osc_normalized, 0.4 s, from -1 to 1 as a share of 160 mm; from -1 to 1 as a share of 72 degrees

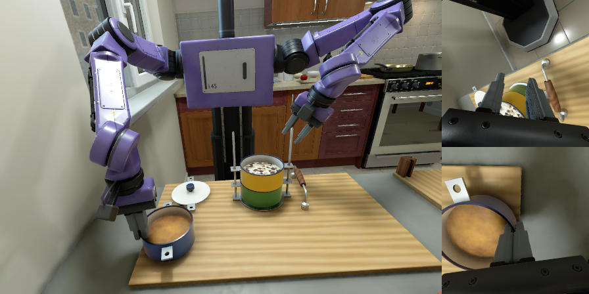R 609 -190 61, 0 0 -100, 28 -96 0, 5. L 334 198 170, -29 -39 -87, 54 68 -48, 36. Base. Camera 949 37 422, -90 -9 -42, -7 100 -6

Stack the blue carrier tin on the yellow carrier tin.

[-0.144, 0.173, 0.433, 0.002, 0.000, -0.206, 0.99, 0.239, 0.271, -0.291, -0.219, 0.078, 0.359, 0.24, 0.000, 0.000, 0.000]
